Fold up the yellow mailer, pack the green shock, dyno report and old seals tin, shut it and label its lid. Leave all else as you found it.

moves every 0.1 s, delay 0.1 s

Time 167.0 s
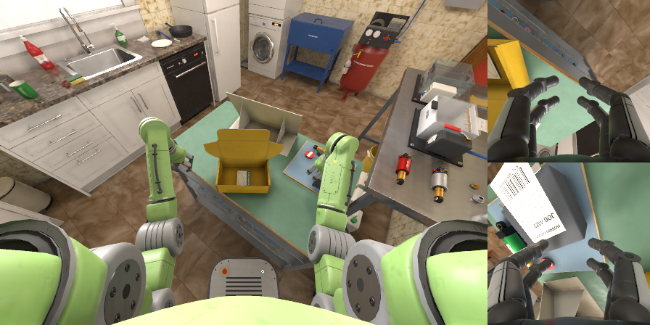C554 R593658356515596525418526448061t518462647i518539646m482538647r482462646e558617268 L435647355500598517400499502030t518523646i518477647m482477646r482523647e447616274 E500554

R543501545501490493500i500489501
R545504550502490492500i500467503
R549502552503489491500i500445506
R549502549502488491500i500440502
R549504547503488491500i500435500 L504499500500500500500
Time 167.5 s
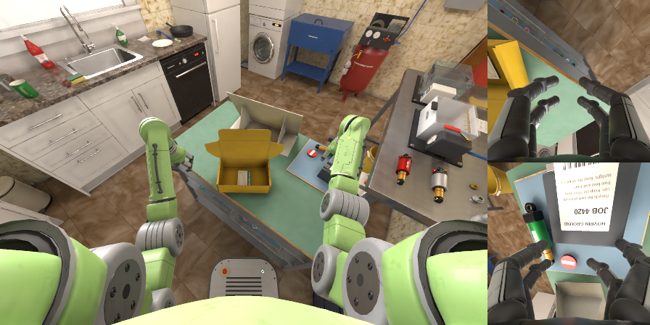C554 R614657378518595524431530434099t518462647i518577640m482538647r482462646e572609291 L436647355500598517400500502030t518523646i518477647m482477646r482523647e449616274 E500554

R548503545504488490500i500426497
R536502532i500421495
R520504515505495494500i500439493
Ri500508503
R498497497i500528509
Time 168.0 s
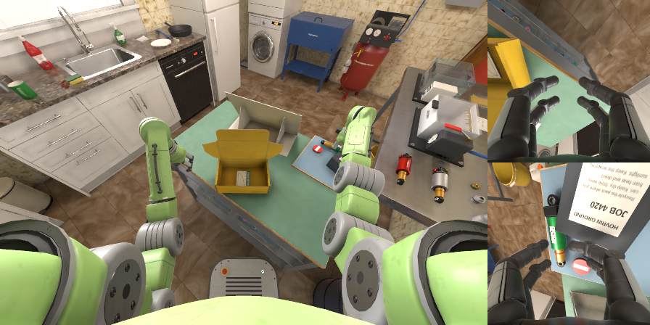C554 R627658392522594527442535427029t518462647i518506638m482538647r482462646e579598305 L435647354500599517400500502030t518523646i518477647m482477646r482523647e446615272 E500554

Ri500528507 L496499496
hold
R498500500
R498500500i500503500
R497500499
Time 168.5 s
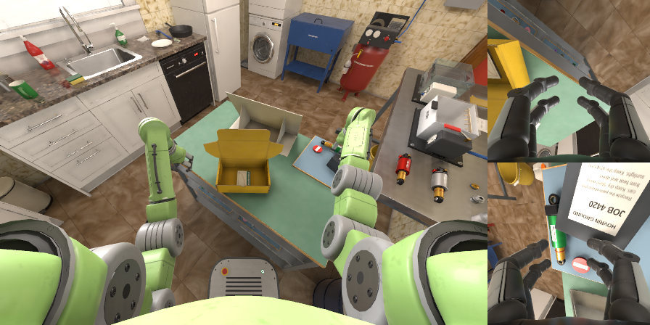C554 R628657393524593529443538427058t518462647i518536646m482538647r482462646e580600304 L435647354500598517400500502030t518523646i518477647m482477646r482523647e447616274 E500554

Ri500503500
hold
R498499498i500504501
hold
R499497499i500505501
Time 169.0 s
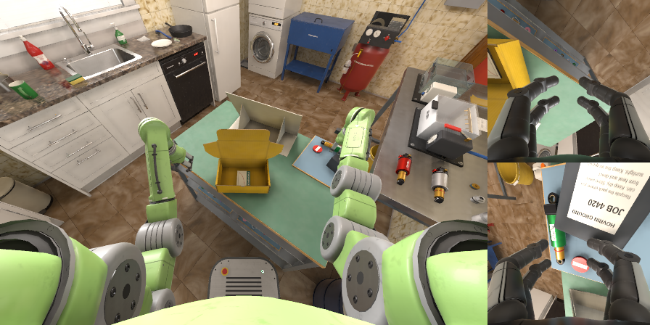C554 R627657392524593529443538427059t518462647i518536646m482538647r482462646e579600304 L435647354500598517400500502030t518523646i518477647m482477646r482523647e447616273 E500554

R499489499
R499478499t500497500i500507500m500503500r500497500
R498470497500503501500t500492500i500508499m500509500r500491500
R496469495500507502500t500486500i500512499m500514500r500486500
R490481491500515504500i500510500m500512500
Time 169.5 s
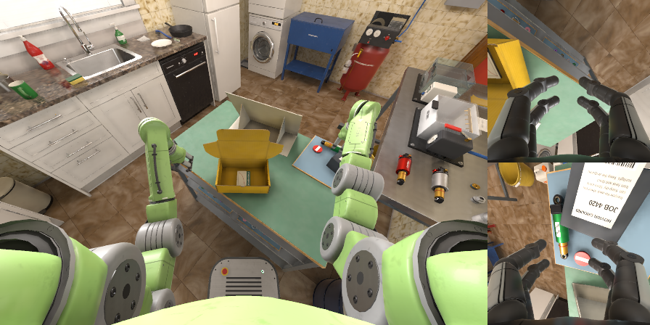C554 R626648391523593529441537429073t518456647i518545647m482543647r482456647e579598303 L435647354500598517400500502030t518523646i518477647m482477646r482523647e447616273 E500554

R485494486499523506500i500506500r500493500
R483501484498527508500
R483501484498528508500
R484501484498528508500
R484501484499528508500
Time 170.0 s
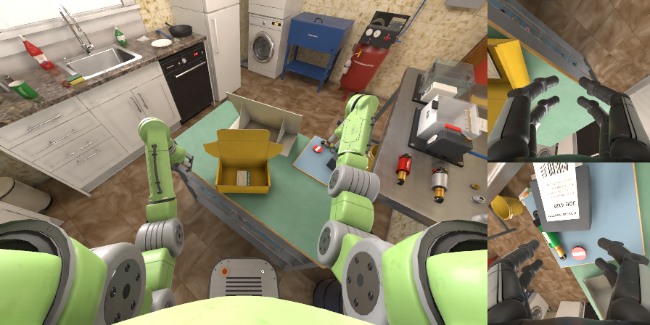C554 R619646384522596518412527461089t518447647i518553647m482553647r482447647e576597303 L435647354500598517400500502030t518523646i518477647m482477646r482523647e447616273 E500554

R483501484499528508500
R483501483498527508500
R483501484498527508500
R484502484498527508500
R484502483498528508500
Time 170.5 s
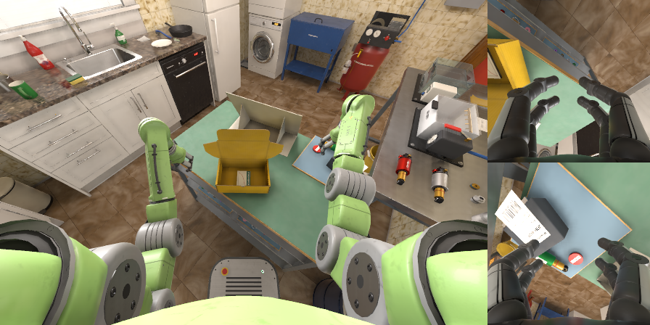C554 R610647376514599507401514508090t518447647i518553647m482553647r482447647e573599301 L435647354500598517400500502030t518523646i518477647m482477646r482523647e447616273 E500554

R484501483498528508500
R484501483499528508500
R485504484499526508500
R489516488499519506500
R493528492499512504500
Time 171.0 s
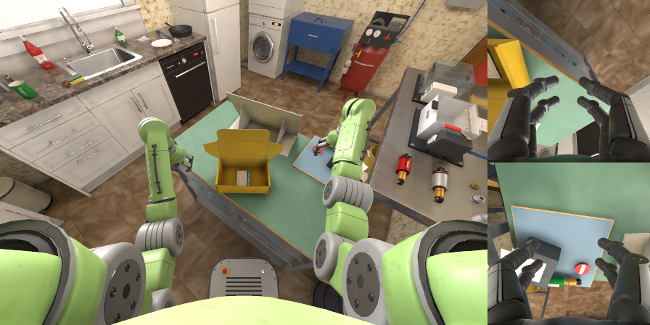C554 R601649368502600501416501554090t518447647i518553647m482553647r482447647e572602297 L435647354500598517400500502030t518523646i518477647m482477646r482523647e447616273 E500554

R496540496
R499546499
R499548499500500500500
R500544499
R499531499
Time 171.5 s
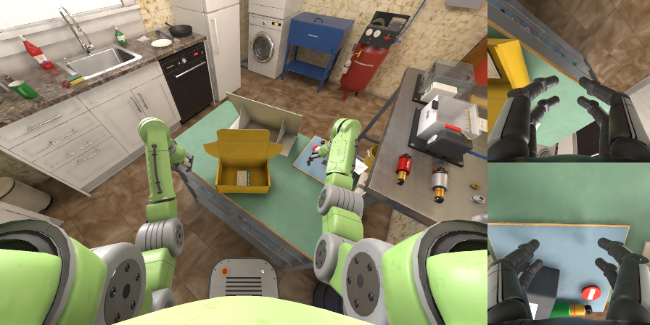C554 R600671367499600500420500561090t518447647i518553647m482553647r482447647e572613295 L435647354500598517400500502030t518523646i518477647m482477646r482523647e447616273 E500554

R499516499
R499510499
R500509499
R500509499
R500511499
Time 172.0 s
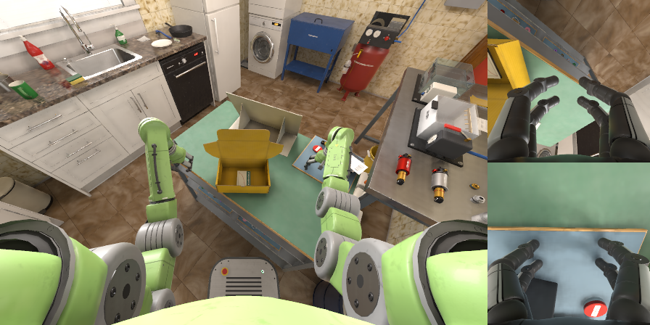C554 R600679367500600500420500561090t518447647i518553647m482553647r482447646e572616296 L435647354500598517400500502030t518523646i518477647m482477646r482523647e447616274 E500554

hold
R501511499
Rm500501500r500501501
R501511498
R500511498i500501501m500502500
R496511495
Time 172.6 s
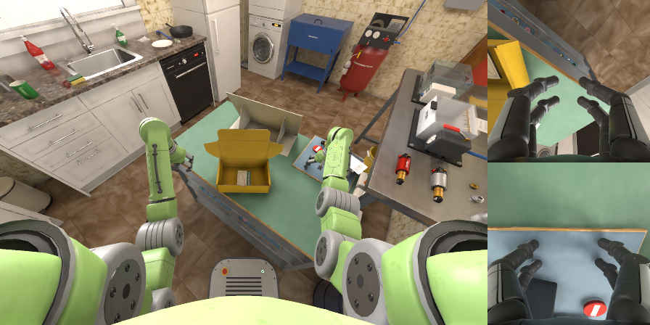C554 R601679369500600501420500561090t518447647i518552646m482552646r482446646e572617297 L435647355500598517400500502030t518523646i518477647m482477646r482523647e448616275 E500554

R492511492
R488511489i500502501r500502501
R485511486m500500501
R484511484t500502500m500499500r500505502
R485511485i500503501m500499500
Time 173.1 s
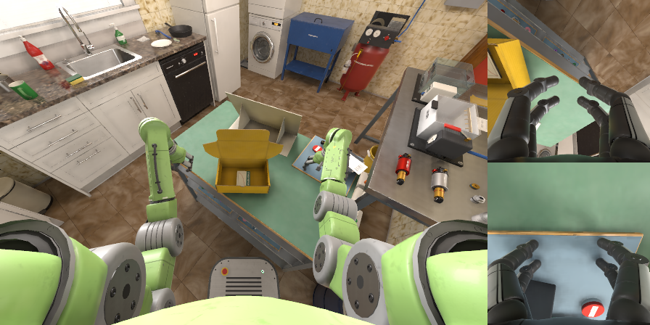C554 R597679366501600502420499560090t518446646i518552646m482554647r482444646e569618292 L435647354500598517400500502030t518523646i518477647m482477646r482523647e447616274 E500554

R485511486r500506502
R486511487i500499500
R486511487t500503500i500495500m500495501r500507501
R486511486t500507500i500490500m500490501r500513501
R485511486t500509500i500487500m500486501r500516501
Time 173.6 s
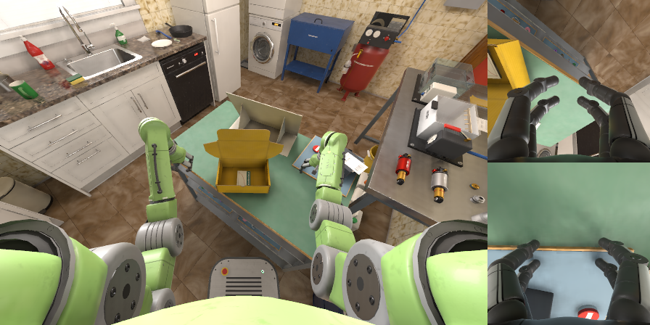C554 R592679362502600502420500560089t518448646i518553647m482552646r482442647e566622288 L435647355500598517400500502030t518523646i518477647m482477646r482523647e447616274 E500554

R485511486t500496500i500503499m500503500r500505500
R486511486r500504500
R487511487m500510501r500504501
Rm500504500
R497505496r500503501
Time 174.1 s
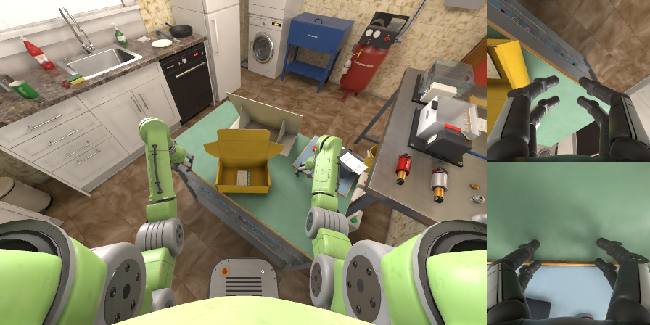C554 R586681357502600501420501560088t518447647i518552646m482553647r482446646e563624283 L435647355500598517400500502030t518523646i518477647m482477646r482523647e447616274 E500554

Rm500499500r500499500
Rm500499500
hold
Rr500498500
R501501499
R503502500 L500500498
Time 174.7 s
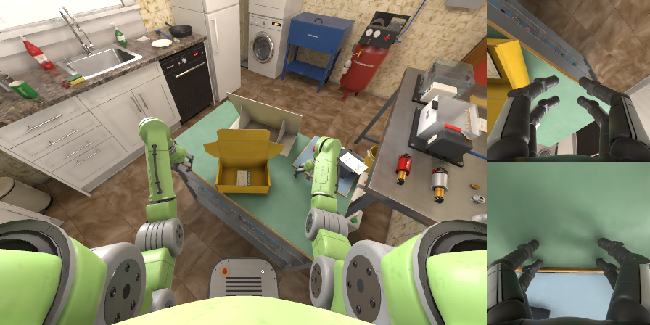C554 R585682356500600500420500560090t518447646i518553646m482553647r482448646e562625282 L435647354500598517400500502030t518523646i518477647m482477646r482523647e447616274 E500554

hold
L500499498
Rr500498500
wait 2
R501496499
R501488499
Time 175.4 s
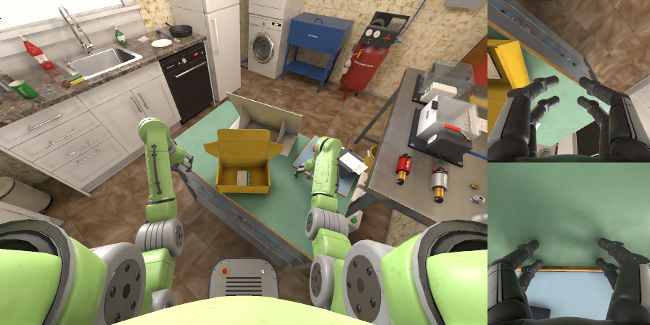C554 R586682357500600500420500560090t518447646i518553646m482553647r482447646e563624283 L435647354500598517400500502030t518523646i518477647m482477646r482523647e447616273 E500554

R501477499
R500469499r500501500
R500461499
R500454499
R500450499 L500500499
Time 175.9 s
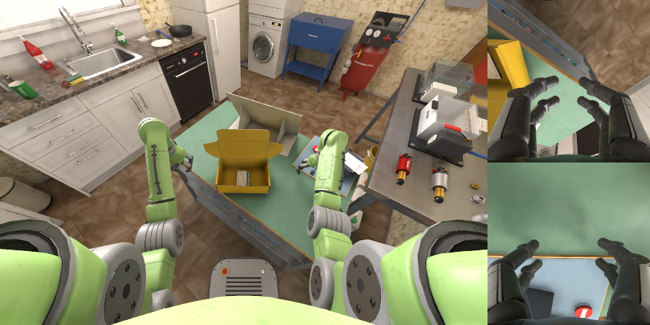C554 R586670356500600501420499560090t518447646i518553646m482553647r482446646e563620283 L435647354500598517400500502030t518523646i518477647m482477646r482523647e447616273 E500554

R500450499
R506459501499494500500t500494500i500506500m500506500r500494500
R515473503499485500500t500489500i500512500m500511500r500489500
R523485504500478500500t500485500i500516500m500516500r500484500
R527492505500473500500t500484500i500516500m500515500r500485500
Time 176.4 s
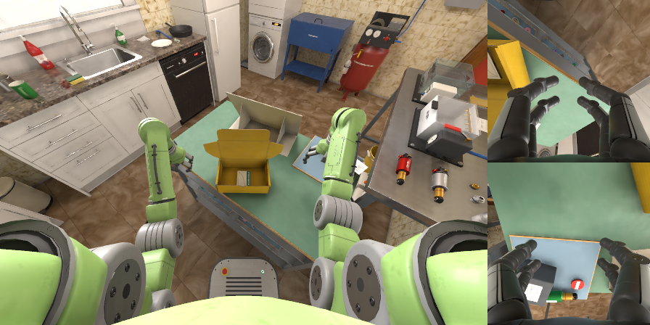C554 R589648357500600500415500552101t518441647i518558646m482559647r482441647e565608287 L435647354500598517400500502030t518523646i518477647m482477646r482523647e447616273 E500554

R530495505500471500500t500490500i500510500
R530496505500471500500t500495500r500496500
R529496505501471500500t500499500
R528496505501471499500t500501500
R528496505501471499500
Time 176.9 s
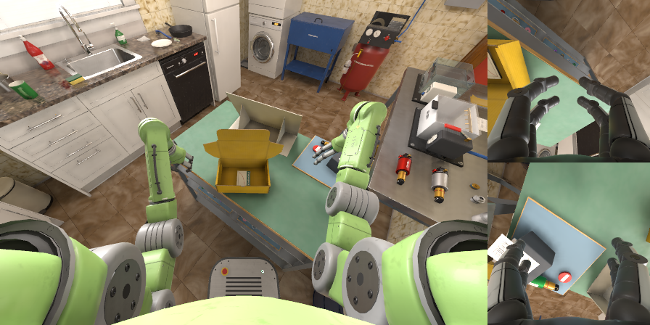C554 R604645360499600500400499503126t518425647i518574646m482574647r482426646e573601292 L435647354500598517400500502030t518523646i518477647m482477646r482523647e447616273 E500554

R529496505501471499500
R529496505501471499500
R529496505501472499500e516482510 Le500501501
R521496504501479500500
R509497501501490500500
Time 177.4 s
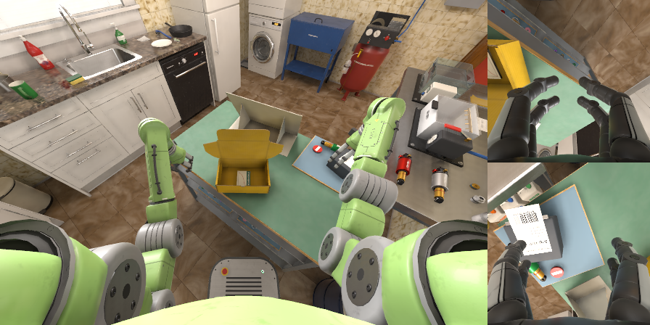C554 R619644363499600500412499452126t518426647i518574646m482574647r482426646e581593297 L435647354500598517400500502030t518523646i518477647m482477646r482523647e447616273 E500554

R501499499
hold
hold
hold
hold
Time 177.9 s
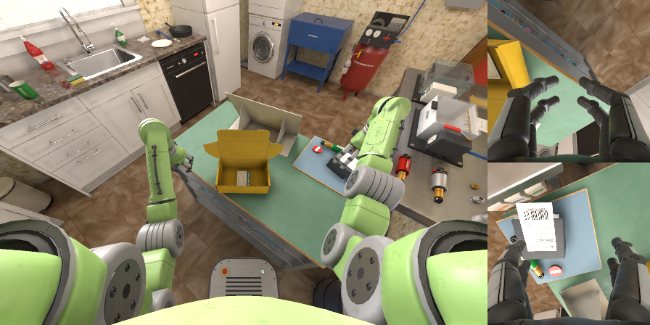C554 R622644364499600500417500444126t518426647i518574646m482574647r482426646e583591297 L435647354500598517400500502030t518523646i518477647m482477646r482523647e447616273 E500554

R499499499
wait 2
R510506508502500496500
R521514518504501493500
R527518522505501493500
R527519521505501493500
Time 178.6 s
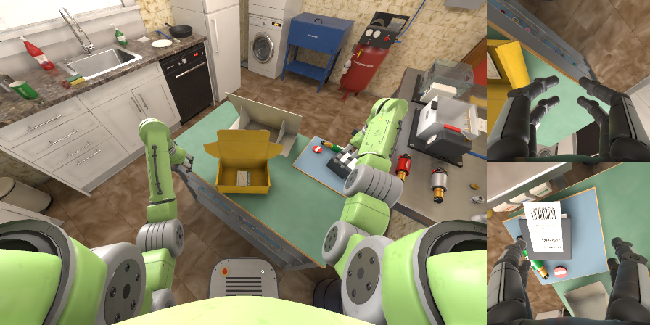C554 R626647368504600503417505445126t518426647i518574646m482574647r482426646e584593300 L435647354500598517400500502030t518523646i518477647m482477646r482523647e447616273 E500554

R518520514504501494500
R509522507503501496500
R503520502
R500516500
R499513499
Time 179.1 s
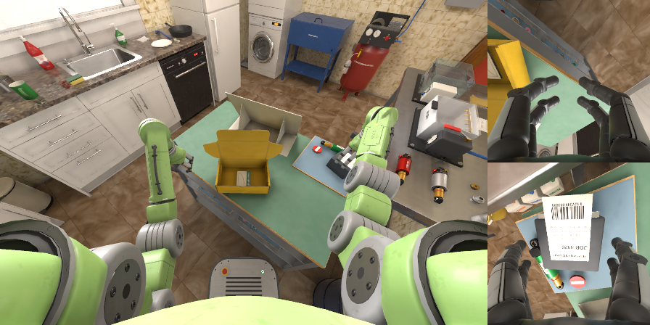C554 R635658374511599507417513446126t518426647i518574646m482574647r482426646e587596304 L435647354500598517400500502030t518523646i518477647m482477646r482523647e447616273 E500554

R499512499
R499511499
R500510499
R499510498
R499509498
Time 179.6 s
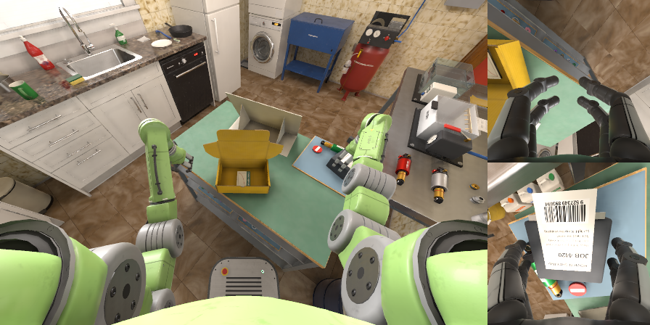C554 R635665374512599507417514446126t518426647i518574646m482574647r482426646e587599303 L435647354500598517400500502030t518523646i518477647m482477646r482523647e447616273 E500554

R499505499
R499501499
hold
hold
Ri500497500m500497500r500503500
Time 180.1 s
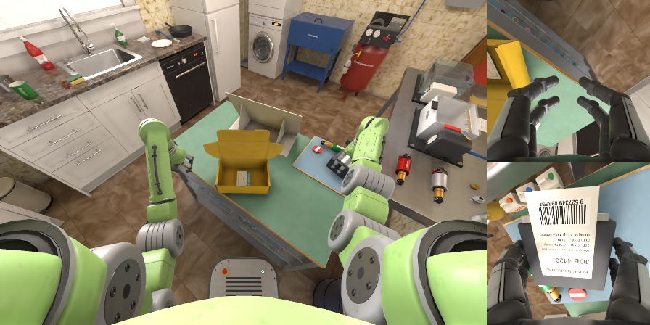C554 R635668374512599508417514446126t518426646i518574646m482574647r482426646e587600303 L435647354500598517400500502030t518523646i518477647m482477646r482523647e447616273 E500554

Ri500491500m500492500r500509500
Ri500488500m500489500r500509500
Ri500489500m500489499r500498500
Rt500507502i500494502m500494502r500510503
Rt500520505i500477504m500477504r500531505
Rt500532506i500459502m500459503r500551503
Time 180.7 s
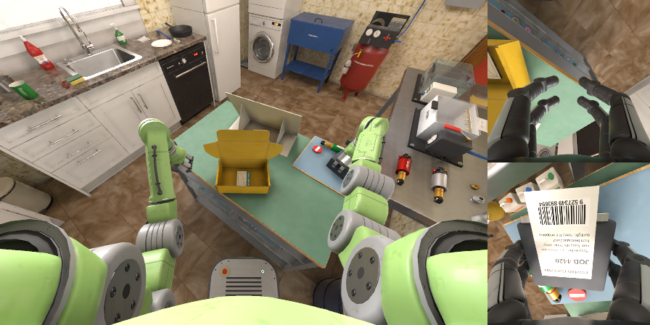C554 R635668374512599508417514446121t518428647i518564647m482565647r482430646e587600303 L435647354500598517400500502030t518523646i518477647m482477646r482523647e447616273 E500554

Rt500533505i500451499m500451500r500552501
R498499498i500450499m500450499r500549500
Rm500449499r500548500
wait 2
R498501498
R498504498
R498506498
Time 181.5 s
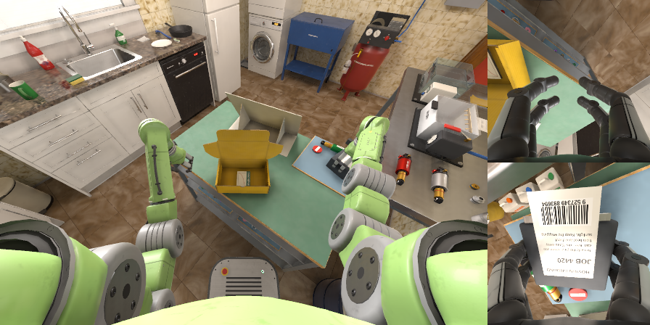C554 R635668374512599507417514446117t518431648i518565647m482565647r482434647e587599304 L435647354500598517400500502030t518523646i518477647m482477646r482523647e447616273 E500554

R497508497
R494508495
R490508492
R486508489
R483508487t500533505i500453499m500453500r500550501
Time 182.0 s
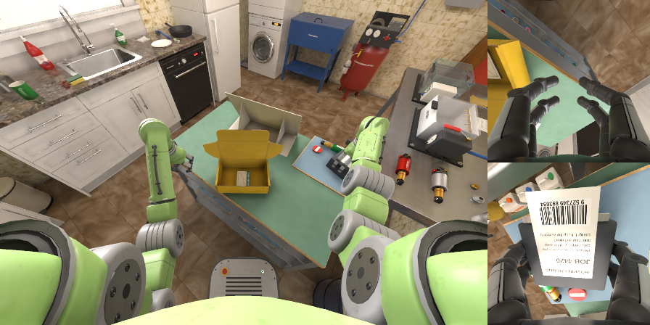C554 R634668374512599508417514446117t518429647i518563648m482563648r482432646e587600303 L435647354500599517400500502030t518523646i518477647m482477646r482523647e446616273 E500554

R480508485
R478509483
R478510482
R479510484
R480510485
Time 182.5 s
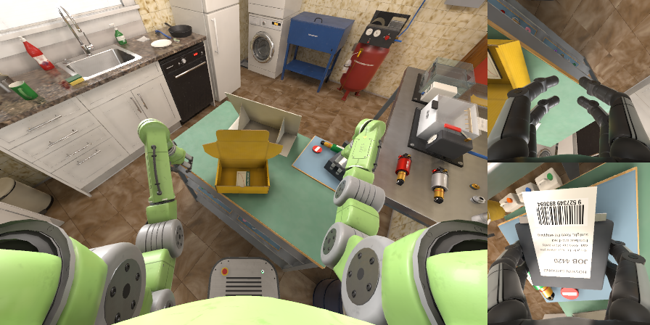C554 R629668370513599509417516446118t518426646i518560649m482561649r482429645e582606298 L434647353500598517400500502030t518523646i518477647m482477646r482523647e446616272 E500554

R480510485
R480510485
R479510485
R479510484
R479510485
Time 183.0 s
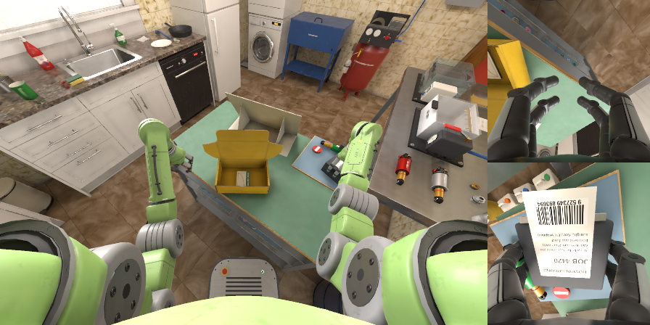C554 R624668366513599509417516446118t518426646i518560649m482560649r482429645e577609293 L434647353500599517400500502030t518523646i518477647m482477646r482523647e446616272 E500554

R483510488
hold
R489510492
hold
hold
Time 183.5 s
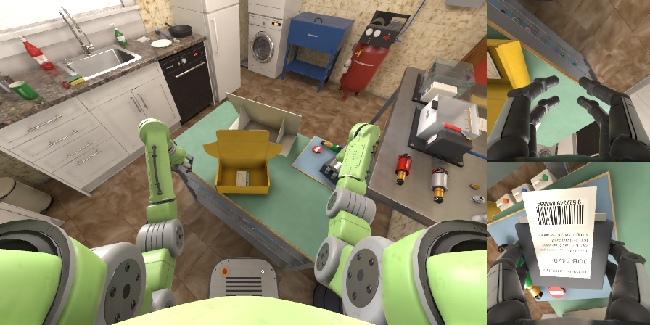C554 R622668364513599509417516446118t518426646i518560649m482560649r482429645e576611291 L434647353500598517400500502030t518523646i518477647m482477646r482523647e446616273 E500554

hold
L497499498
L496499498
hold
hold
R491508493
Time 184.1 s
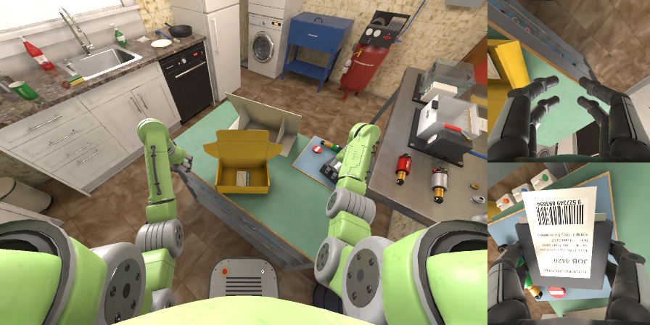C554 R622668364513599509417516446118t518426646i518560649m482560649r482429645e576611291 L434647353500598517400500502030t518523646i518477647m482477646r482523647e446616273 E500554

R492506494
R494504495
R495502496
R496500497
R497498498
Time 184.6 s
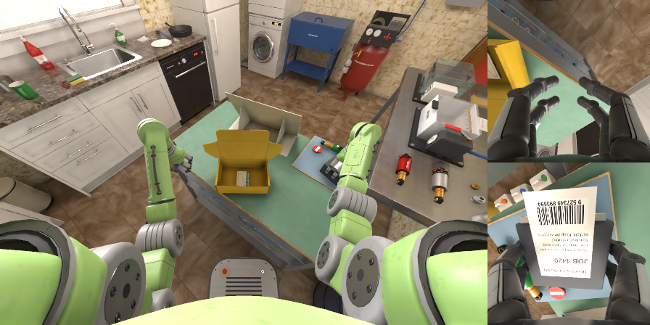C554 R622668364512599507417514446118t518426646i518560649m482561649r482430646e577610292 L434647353500598517400500502030t518523646i518477647m482477646r482523647e446616272 E500554

R497495498
R496491497t500535506i500455498m500454499r500552502
R496488497
R496485498i500453497m500452498
R498482499
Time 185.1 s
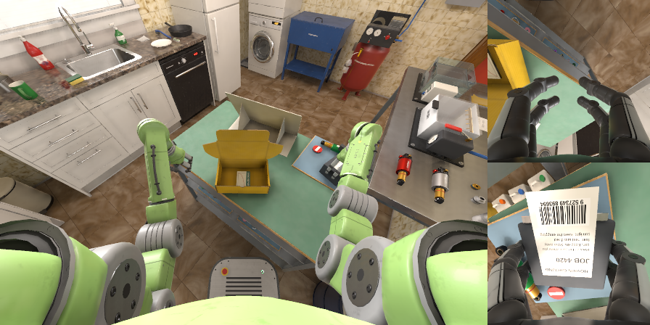C554 R622668363511599506417513446117t518429647i518563649m482563649r482432647e577610291 L434647353500599517400500502030t518523646i518477647m482477646r482523647e446616272 E500554

R499479501t500533504i500453498m500453498r500550500
R500479501
R498476499
hold
hold
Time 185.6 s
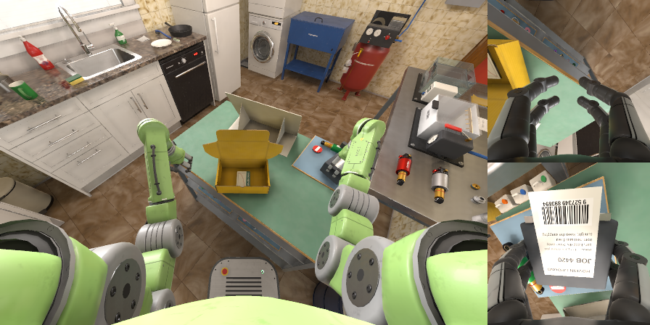C554 R622662364512599507417514446116t518433648i518565648m482566648r482435647e577608291 L434647353500599517400500502030t518523646i518477647m482477646r482523647e446616272 E500554

R498492498
hold
hold
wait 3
R498490497
R497489497
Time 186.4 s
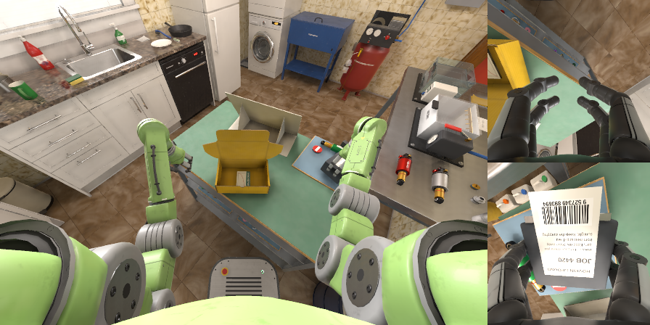C554 R622661364512599507417514446116t518433648i518565648m482566648r482435647e577608292 L434647353500599517400500502030t518523646i518477647m482477646r482523647e446616272 E500554

hold
hold
hold
hold
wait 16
R484490490
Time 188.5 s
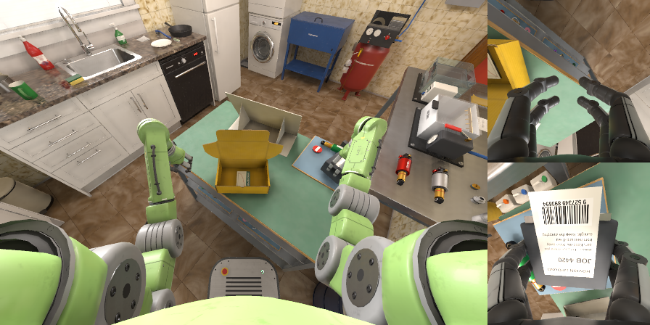C554 R622661364512599507417514446116t518433648i518565648m482566648r482435647e576608291 L434647353500599517400500502030t518523646i518477647m482477646r482523647e446616272 E500554

R470490482
R461491478
R462490478
R463490478
R464491479
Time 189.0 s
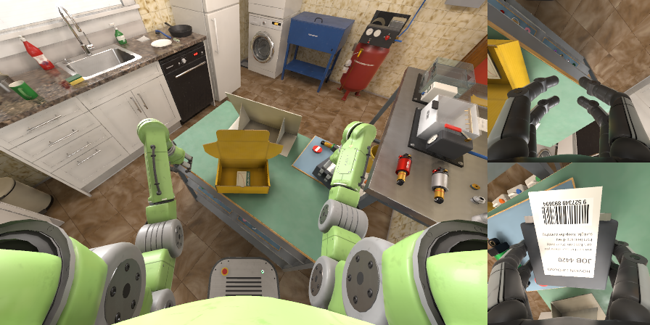C554 R609660357512599508417515446116t518433648i518565648m482566648r482435647e568613282 L434647353500599517400500502030t518523646i518477647m482477646r482523647e446616272 E500554

R464493481
R462494482
R461496482
R460496483
R460496483
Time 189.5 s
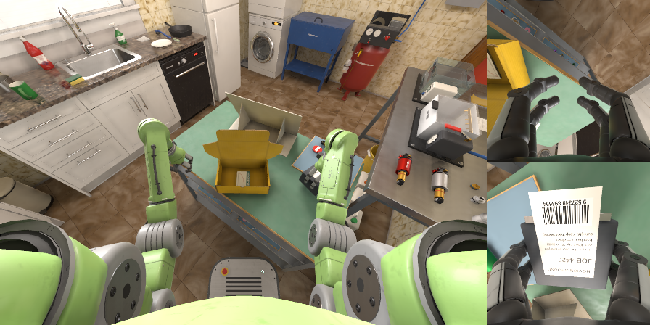C554 R588660347512599508417515446116t518433648i518565648m482566648r482435647e559617271 L434647353500599517400500502030t518523646i518477647m482477646r482523647e446616272 E500554

R461496484
R461497484
R462497484
R463497484
R466498485
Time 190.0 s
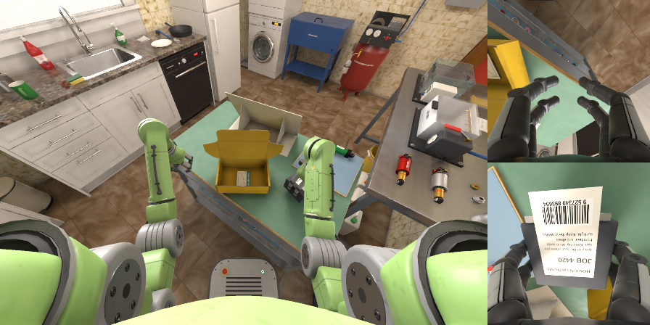C554 R569662340512599508417515446116t518433648i518565648m482566648r482435647e553620261 L434647353500599517400500502030t518523646i518477647m482477646r482523647e447616273 E500554

R475503489
R486508493
R495510496
R498509498
R500505499
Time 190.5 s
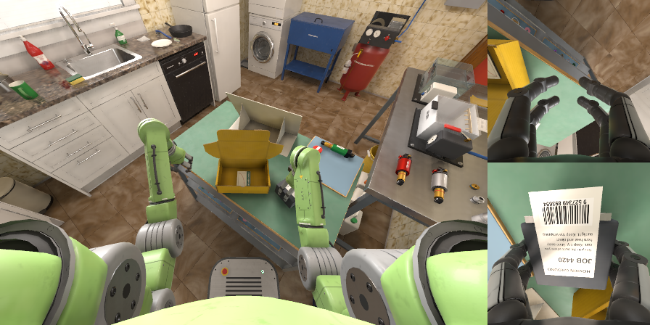C554 R560669337512599507417514446116t518433648i518566648m482566648r482436647e551623256 L434647354500599517400500502030t518523646i518477647m482477646r482523647e447616273 E500554

R499502498
R499498497
R499498497
hold
hold
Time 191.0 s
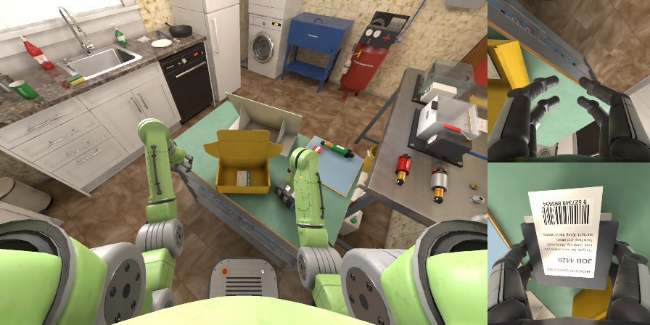C554 R560671337511599507417513446117t518433648i518566648m482566648r482436647e551624257 L434647354500598517400500502030t518523646i518477647m482477646r482523647e447616273 E500554

hold
hold
L500499498
L501499498
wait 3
R499500497
R499502497e500508499
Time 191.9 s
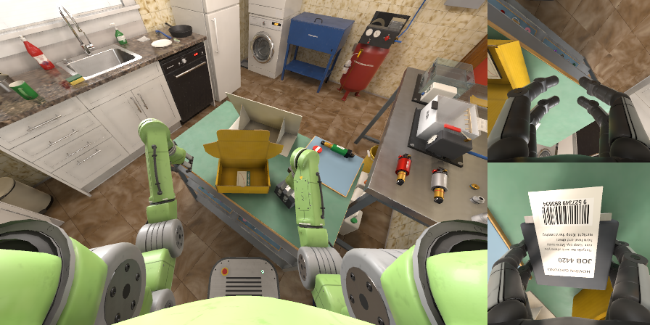C554 R560671337511599507417513446117t518433648i518566648m482566648r482436647e551624257 L435647354500598517400500502030t518523646i518477647m482477646r482523647e447616273 E500554

R499503497e500508499
Re500505498
hold
hold
hold
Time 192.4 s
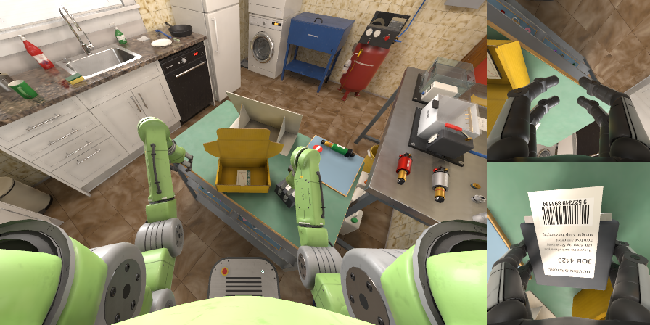C554 R560669338511599508417513446117t518433648i518566648m482566648r482436647e551625258 L435646354500598517400500502030t518523646i518477647m482477646r482523647e447615274 E500554

hold
hold
L500499500
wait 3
R499493499500500500500
hold
hold
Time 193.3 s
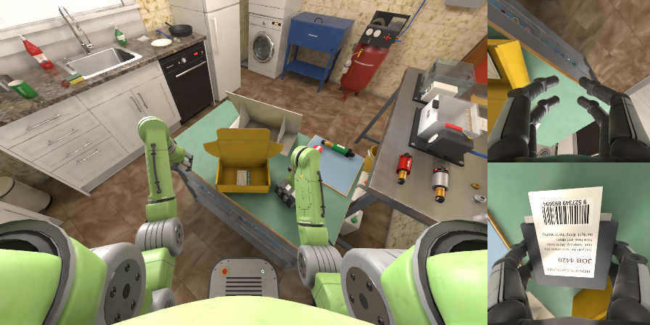C554 R560669337510599507417512446116t518433648i518566648m482566648r482436647e551624258 L435646354500598517400500502030t518523646i518477647m482477646r482523647e447615274 E500554

hold
R499492498
hold
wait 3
R500499499t500515503i500475503m500475503r500524503
Rt500499500i500500501m500500501r500500501
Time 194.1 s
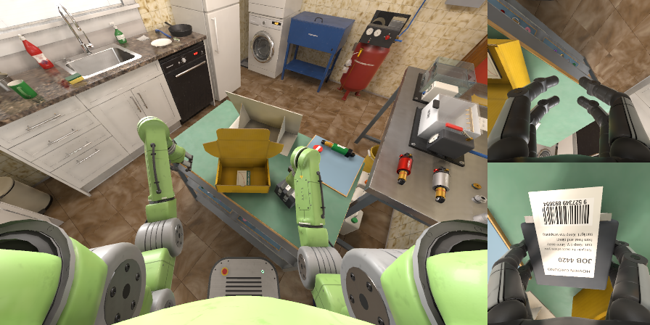C554 R560669337511599507417513446116t518433648i518566648m482566648r482436647e551624257 L435646354500598517400500502030t518523646i518477647m482477646r482523647e447615273 E500554

R499498498i500501500m500501500r500499500
Rt500498500r500499500
Rt500498500i500501500m500500501r500499500
Rt500498501i500502501m500502501r500498501
Rt500498501i500503501r500497501
